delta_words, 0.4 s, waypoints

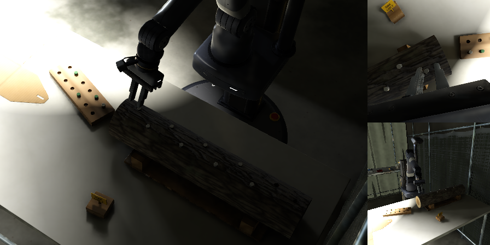R -80 1332 1017, -23 94 -27, -75 1 66, 24. Base. Camera 1519, 4 82 58, 100 -5 0

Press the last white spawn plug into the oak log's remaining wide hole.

R left 94 down 17 away 73 cw 14
